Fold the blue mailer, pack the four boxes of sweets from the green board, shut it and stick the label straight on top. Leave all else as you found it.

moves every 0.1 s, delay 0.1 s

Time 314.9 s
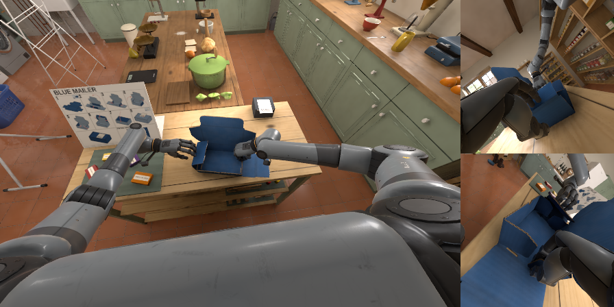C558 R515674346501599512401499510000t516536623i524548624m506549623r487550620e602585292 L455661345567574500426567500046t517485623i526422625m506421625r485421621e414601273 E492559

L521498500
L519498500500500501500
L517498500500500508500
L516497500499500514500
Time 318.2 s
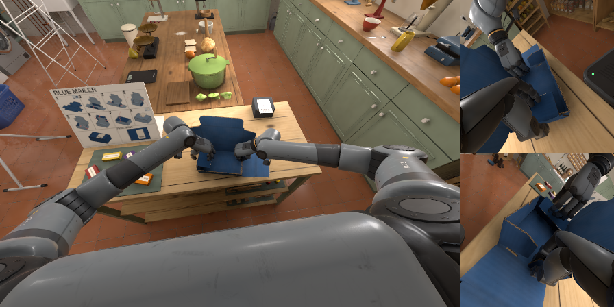C558 R515674346501599513401499510000t516536623i524548624m506549624r487550620e602585292 L469658339472596503406473479046t517485623i526422625m506421624r485421621e404598267 E492559

L501502493505484506500
L501502492505484504500
L500502491505483503500m500501501
L501503490506483502500m500500501
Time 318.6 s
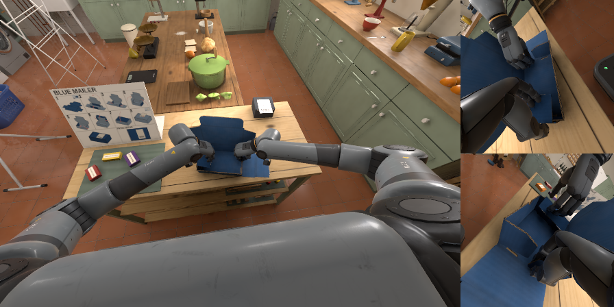C558 R515674346501599513401499510000t516536623i524548624m506549624r487550620e602585292 L469658335464593502416469455046t517485623i526422625m506423624r485421621e404602261 E492559

L501503490507484501500
L501504490507485500500
L500505491509486498500
L500505492511488496500
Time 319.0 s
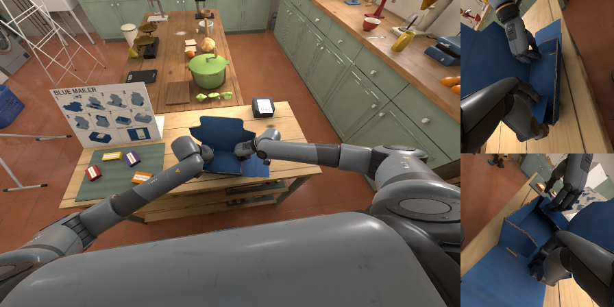C558 R515674346501599512401499510000t516536623i524548624m506549624r487550620e602585292 L470658330464593506432478430046t517485623i526422625m506422625r485421621e405607251 E492559

L499506494512490495500m500499500
L498507496513493493500
L498507498514496492500
L498507500514499492500
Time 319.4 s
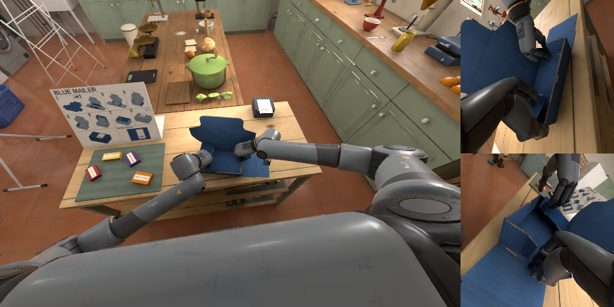C558 R515674346501599513401499510000t516536623i524548624m506549624r487550620e602585292 L470659328471594518439496421047t517485623i526422625m506421625r485421621e405610237 E492559

L498507502513500493500
L498507505509501495500
L499505508505502499500
L500504510503503502500
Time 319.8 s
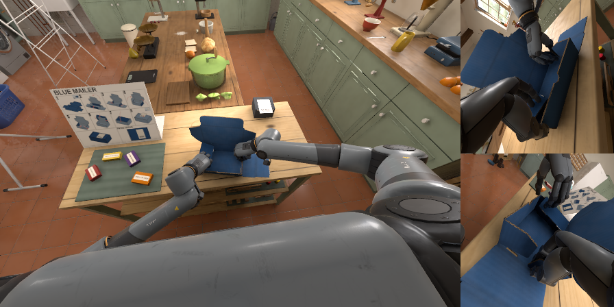C558 R515674347501599513401499510000t516536623i524548624m506549624r487550620e602585292 L470661330479592534439515422047t517486623i526422625m506422625r485421621e406610230 E492559

L500503511502503502500
L501504509501503505500
L501505506499502509500t500499501
L501505504498500513500
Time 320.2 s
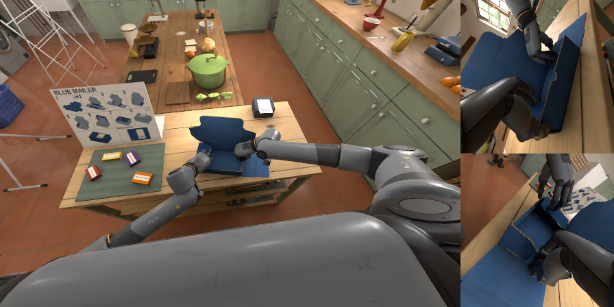C558 R515674347501599513401499510000t516536623i524548624m506549624r487550620e602585292 L470662333474589537435512425049t517487623i526422625m506421625r485421621e407611233 E492559

L501507504498499515500t500497500e508504517
L499509504497499515500
L498510504496498515500t500495499i500502500m500501499r500505500
L496511503496498512500t500489499i500505500m500503499r501506500
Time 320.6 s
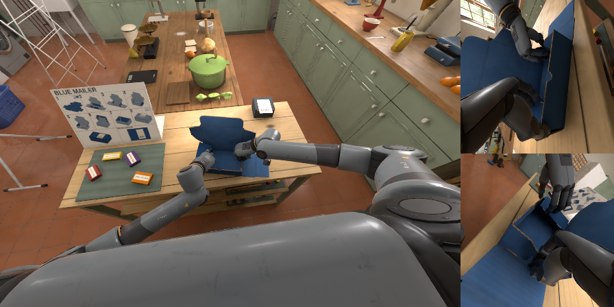C558 R515674347500599513401499510000t516536623i524548624m506549624r487550620e601585293 L471661333456583536435498424050t518488624i526421624m506422624r485422621e410613240 E492559

Lt500484498i499507500m500504499
Lt500483498i499508500
Lt500485498
Lt499489499i500506500
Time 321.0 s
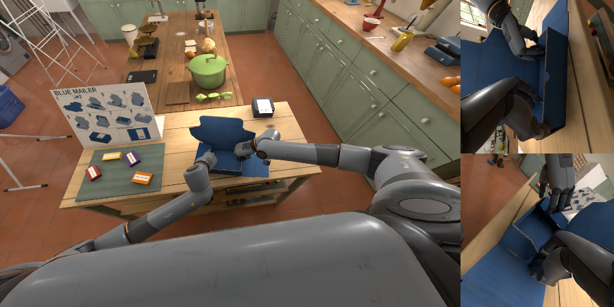C558 R515674347500599513401499510000t516536623i524548624m506549624r487550620e601585293 L472661333453581536435496424046t518486624i526421624m506425624r485427621e411613241 E492559

L494510503t499493499i500504500m500499500
L495508503497499502500t499495500m500498501
L497505503498499501500t499496500i500503501
L499502502499499501500t499496500
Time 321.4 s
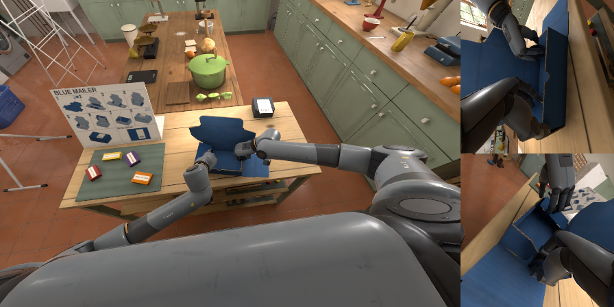C558 R515674347500599513401499510000t516536623i524548624m506549624r487550620e602585293 L472661333454581536435496424048t518487624i526421624m506424624r485427621e411613240 E492559

L498501503498497498500t499497499i500502500m500499500
L496501505495494492500
L495501506494491489500t499498500i500501500
L493501507495489488500
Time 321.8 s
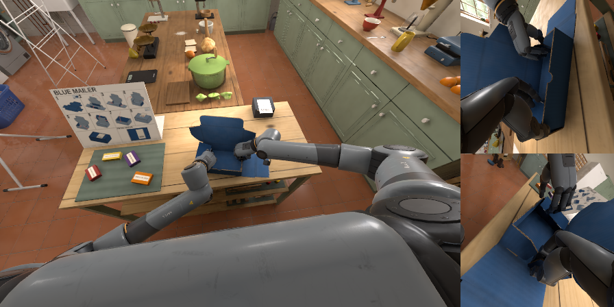C558 R515674346500599513401499510000t516536623i524548624m506549624r487550620e602585292 L471661333460587529440499420048t517486623i526421625m506423624r485427621e412614239 E492559

L493501506499487491500
L493502505504485495500
L493503504506483497500
L493503504507483498500
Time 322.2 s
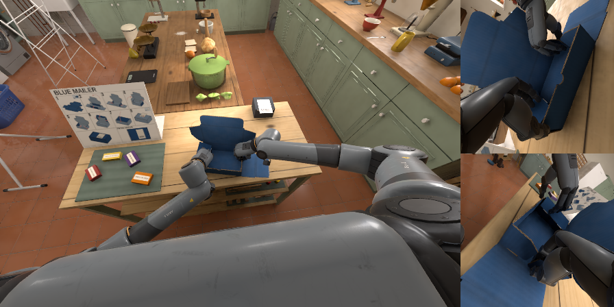C558 R515674347500599513401499510000t516536623i524548624m506549624r487550620e602585292 L469660334464590525459508409047t517486624i526421625m506423624r485427621e417616235 E492559

L493503504508483498500
L493503503508484499500t499499500
L493503503506486497500
L493503503504490493500e504501495
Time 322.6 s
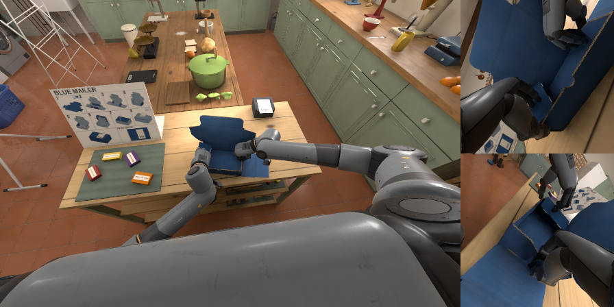C558 R515674347500599513401499510000t516536623i524548624m506549624r487550620e602585292 L467660335463589527483522404048t517486624i526422625m506423624r485427621e423619231 E492559

L493503503501495489500
L493502503499499486500
L493502502499502483500
L493502501500503482500
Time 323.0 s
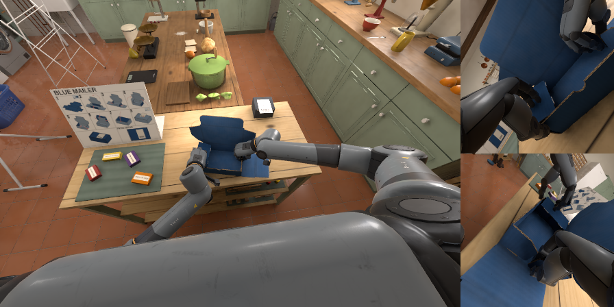C558 R515674347500599513401499510000t516536623i524548624m506549624r487550620e602585292 L466660335480594527488525404047t517487624i526422625m506423624r485427621e420618227 E492559

L494502501501503482500
L495502501501503482500t500498500i500501500r500501500
L495502501501503481500
L496502501501503481500
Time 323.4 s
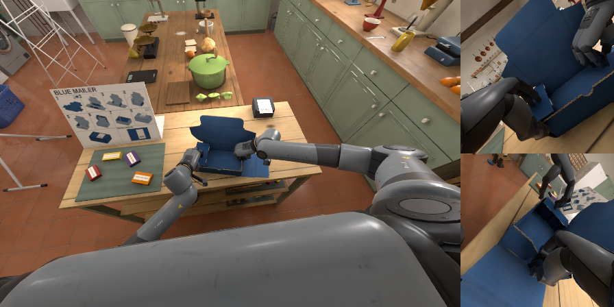C558 R515674346501599513401499510000t516536623i524548624m506549624r487550620e602585292 L465659335511595530491531405047t517486624i526423625m506423624r485428621e414615221 E492559

L496503502501502482500
L496504501501502482500
L497505501501502485500
hold
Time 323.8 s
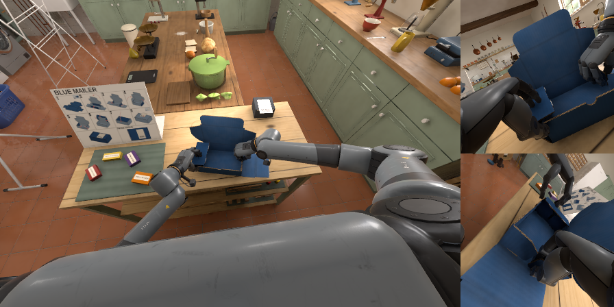C558 R515674347501599513401499511000t516536623i524548624m506549624r487550620e602585292 L464659335530590532495535407046t517486624i526423625m506423624r485428620e411612218 E492559

hold
hold
L500503502
L499501502500501500500
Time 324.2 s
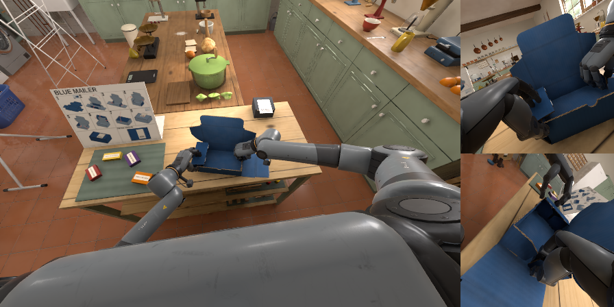C558 R515674347501599513401499510000t516536623i524548624m506549624r487550620e602585292 L464658335532589532495535407046t517486624i526423625m506422624r485428621e410612218 E492559

L502501501504504504500
L505502501507509509500
L506503501506511511500
L505503501505512512500
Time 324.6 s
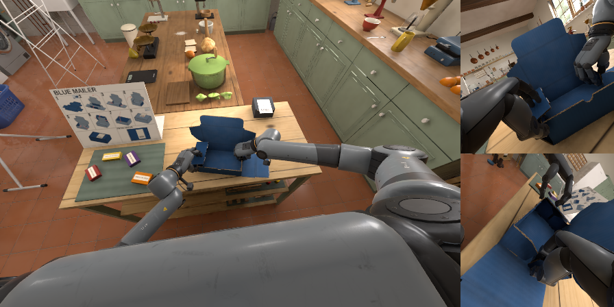C558 R515674347500599513401499510000t516536623i524548624m506549624r487550620e602585292 L465659335525590536481541411046t517486624i526423625m506423624r485428621e409611218 E492559

L506502501503513513500
L506502501501513513500
L506502501500512513500
L506502501500511513500e480485525
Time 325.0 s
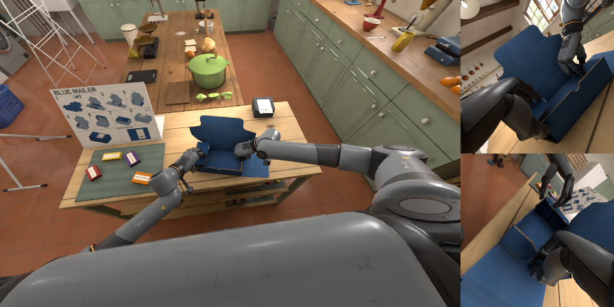C558 R515674346501599513401499510000t516536623i524548624m506549624r487550620e602585292 L467659334512593536454537419046t517486624i526423625m506423624r485428621e401607226 E492559

L506502501500510514500e483486526
L505503502499508515500
L505504502498505517500
L505505502498502518500
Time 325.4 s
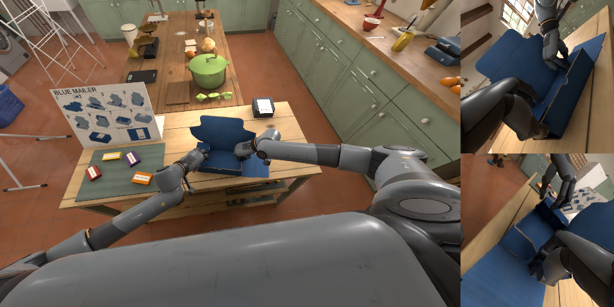C558 R515674346501599513401499510000t516536623i524548624m506549624r487550620e602585292 L469660334496594535440526424046t517486624i526423625m506423624r485428621e396602237 E492559

L505505503498501518500
L504505503497500518500
L503506503497499518500
L502508502497499517500
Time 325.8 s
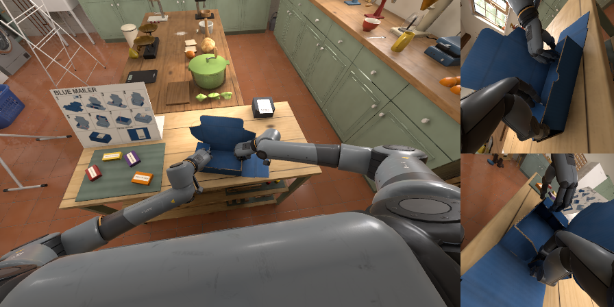C558 R515674347500599513401499510000t516536623i524548624m506549624r487550620e602585292 L470661334472590533436508424047t517486624i526422625m506423624r485428621e399604246 E492559

L500509502497499511500
hold
L497508501t500496500
Lt500494499i500503499
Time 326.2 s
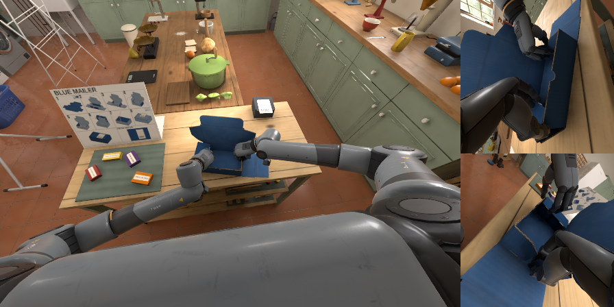C558 R515674347500599513401499510000t516536623i524548624m506549624r487550620e602585293 L470661334463587532436501423047t517486624i526422625m506424623r485428621e401605249 E492559

Lt500493499
L496505501499500496500t499495500i500503500
L495502501500501490500t499496500
L494501502498496487500t499497499i500502500
L494501503497491487500t499499500
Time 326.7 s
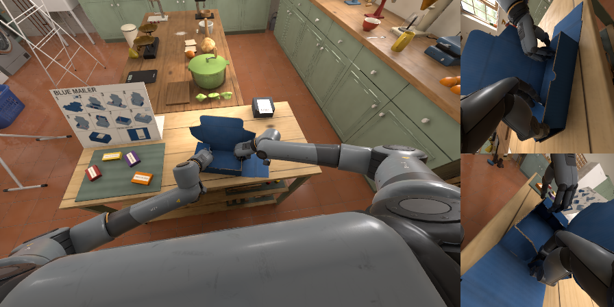C558 R515674346500599513401499510000t516536623i524548624m506549624r487550620e602585292 L470660334472590533436508424046t517484624i526421625m506423624r485428621e399604245 E492559

L494501504497489488500e500502491
L493501503497488487500t500499500m500501500r500501500e500502490
L491502503498487487500i500501500m500499501r499493500
L491502502499487487500
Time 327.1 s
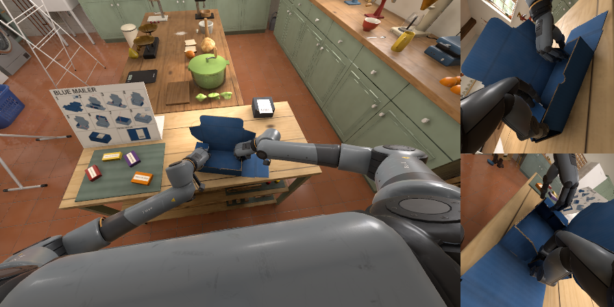C558 R515674346500599513401499510000t516536623i524548624m506549624r487550620e602585292 L468659334486596526453517413044t516483624i526423624m506423624r485427621e399605240 E492559

L491503501499488487500
L492504501499489488500t500502500i500499500m500499500
L495506501500492492500
L497509502
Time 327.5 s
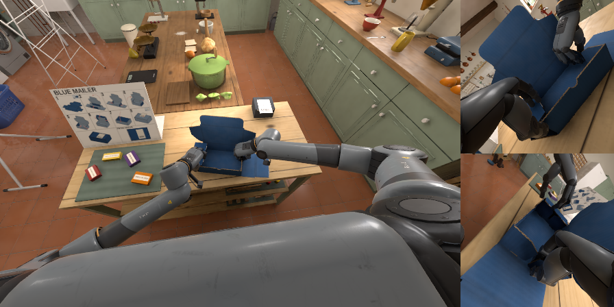C558 R515674346500599513401499510000t516536623i524548624m506549624r487550620e602585292 L466659334498597524468523408046t516484624i526422624m506421624r485421621e401607233 E492559

hold
hold
R502509500t504530487i499484492m500493496 Li500500501m500501501
R502506500t501511497i500494498m500497499r500499500
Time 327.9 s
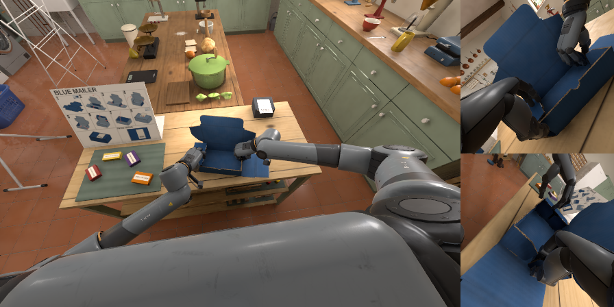C558 R515674347501599513401499510000t516536623i524548624m506549624r487550620e602585292 L467660334499597526470525408047t516485624i526422624m506421624r485421621e401608232 E492559

R501503500t500499500i500501500m500501500r500501500
R499500500t500499500i500501500r500501500
R499497501t500499499i500505501m500502499r500502500 Li500499500
R500494501t501500499i500505500m500503500r500503500 Lm500499502
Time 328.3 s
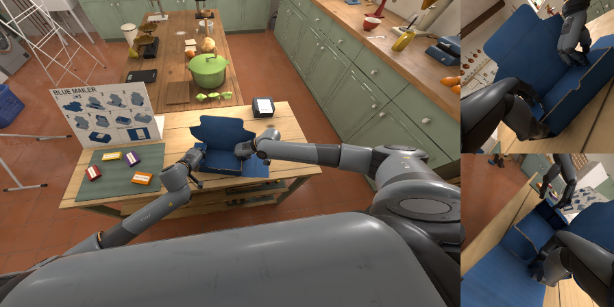C558 R515673346501599512401500510001t516532624i524548624m506550624r487551620e602584292 L467659334499597526470525408046t516485624i526422625m506423624r485421621e401608232 E492559

R500484501t501497499i501510500m500508500r499508500 Li500499500
R499475502t501491500i502516499m500514501r499509500
R499472502t500487500i502518500m500515500r499513501
R500472501t500487501i502518501m500516501r499515501 Lm500498502
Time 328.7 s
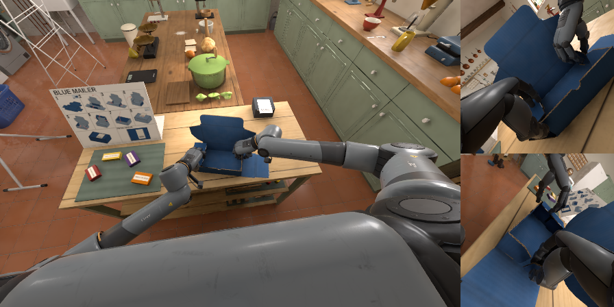C558 R515663346501599512401500510024t517524623i525565624m506564624r486562620e605580292 L467659334499596526470525408046t516485624i526422625m506423624r485421621e401608232 E492559

R503473501499501501500t500493501m500511501r499514501
R509476499498502502500t500498500
R523488495496506504500
R538500491494510506500m500501500e523478480 Lm500497502
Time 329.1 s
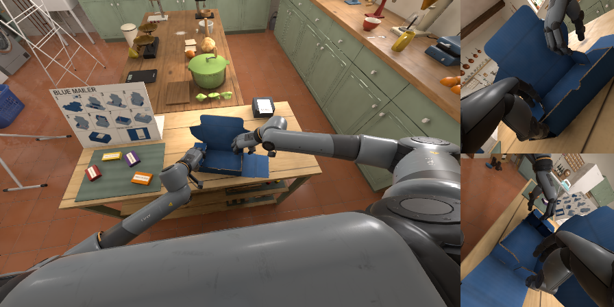C558 R518654345499599511401498513041t517517624i526576625m506575625r485576621e611573289 L467659334499596526470525408046t516485624i526421625m506423624r485421621e402608232 E492559

R544507490494511507500
R545510491494510506500
R541512493497505505500 Lm500496501
R535513496499502504500
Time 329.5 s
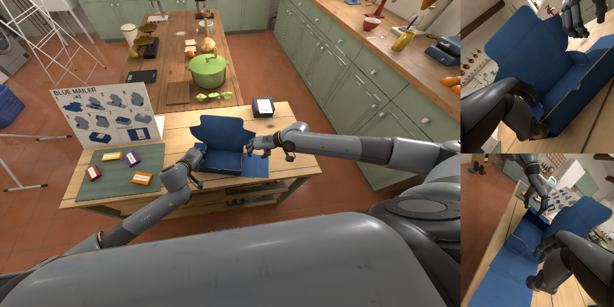C558 R539657340490599504405489528041t517518623i526576625m506576625r485576621e619565280 L466660334499596526470525408047t516485624i526421625m506422624r485421621e401608232 E492559

R521509499
hold
Lm500496502
hold
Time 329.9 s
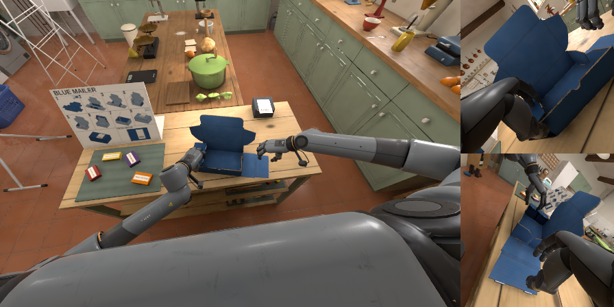C558 R544659339488599503405488529041t517518623i526576625m506576625r485576621e621564278 L467660334499597526470525408047t516485624i526421625m506422624r485421621e402608232 E492559

R499501501500500500500 Li500501499
hold
Rt500499500i500501500m500499499
Rt500493501i501509501m500490495r500495498 Li500501500
Rt500482501i502519501m500478481r502480487 Lm500496503
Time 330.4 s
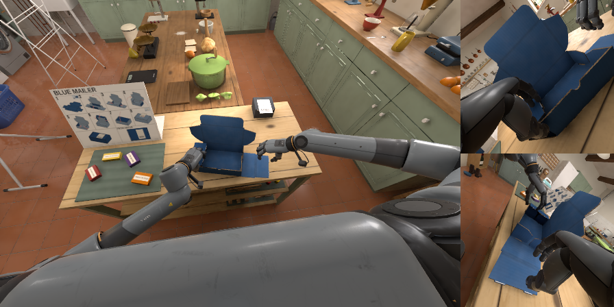C558 R544659339488599504405488529045t517513624i527582626m506568621r485572620e621564278 L467660334499597526470525408047t516485624i526421624m506422624r485421621e402608232 E492559

Rt500475500i502521500m500472463r502465465 Li500501501
Rt500477498i502519498m500481459r502472457 Lm500495503
R500501502m500492476r500487466
Rm500497491
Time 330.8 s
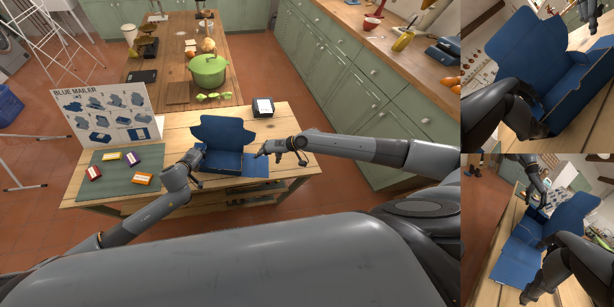C558 R544659339488599504405488529069t516489622i529603624m506544579r487539576e621564278 L467660334499596526470525408047t516485624i526422625m506422625r485421621e402608232 E492559

Rm500500496r500499493
Rr500501495
Lm500494502
hold
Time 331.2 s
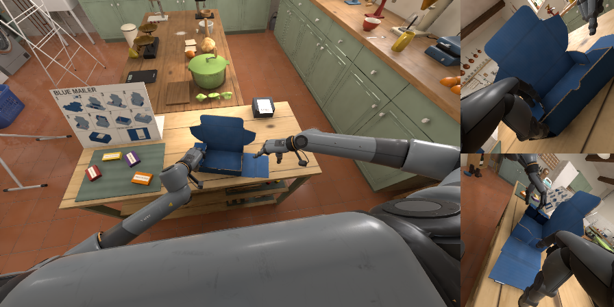C558 R544660339488599504405488529070t516487622i529603624m506544575r487540567e621564278 L467660334499596526470525408047t516485624i526421625m506422625r485421621e402608232 E492559

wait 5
Li500501499m500494501
hold
Lm500494502
Lm500494502
Li500502500
hold
hold
Li500502501
hold
Lm500495503
hold
hold
Li500502500m500495502
hold
hold
hold
hold
Li500502499
hold
hold
hold
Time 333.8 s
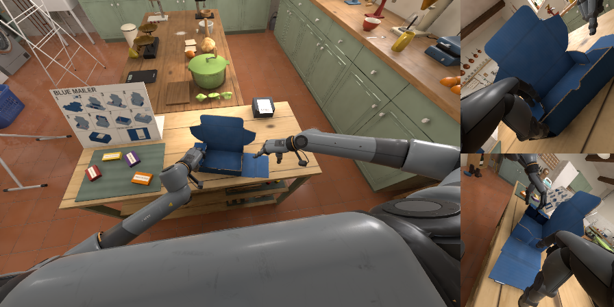C558 R544660339488599504405488529070t516487622i529603624m506544575r487540567e621564278 L467660334499596526470525408047t516485624i526422624m506421624r485421621e402608232 E492559

Lm500495501
hold
Li500502500
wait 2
Re501508494 Lm500496502
R499501501e501518487
Re500524483 Li500502501
R500501501e499526481
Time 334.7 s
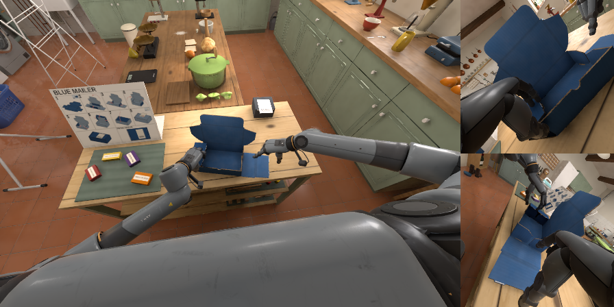C558 R544659339488599504405488529070t516487622i529603624m506544575r487540567e621570273 L467660334499597526470525408047t516485624i526422624m506421624r485421621e402608232 E492559

Re497528480
R499501501500499500500e494530479
Re491532479
Re488533479 Lm500496502
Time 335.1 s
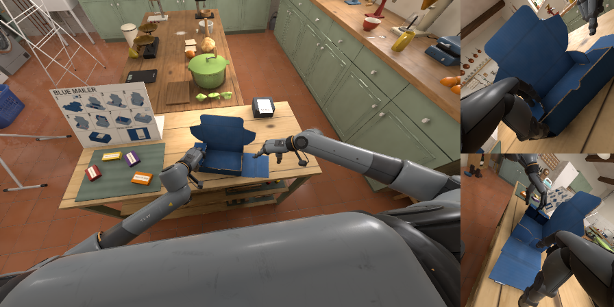C558 R544659339488599504405487528070t516487622i529603624m506544575r487540567e618583264 L467660334499596526470525408047t516485624i526422625m506421624r485421621e402608232 E492559

R499502501e484535478 Li500502499
Re480535479
R499501500e476535480
Re473533482 Lm500496502
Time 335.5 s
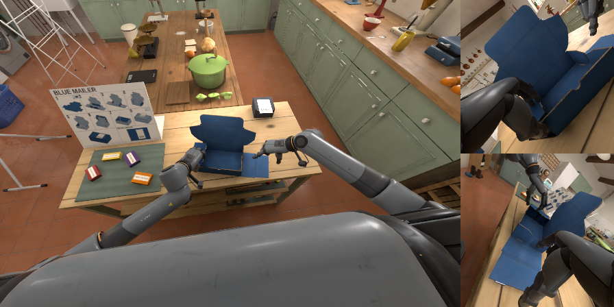C558 R544659339488599504405487528070t516487622i529603624m506544575r487540567e610598255 L467659334499596526470525408047t516485624i526422624m506421625r485421621e401608232 E492559

R499501501e468533484
R499501501499500499500e468529487
R499501501e479516494
hold
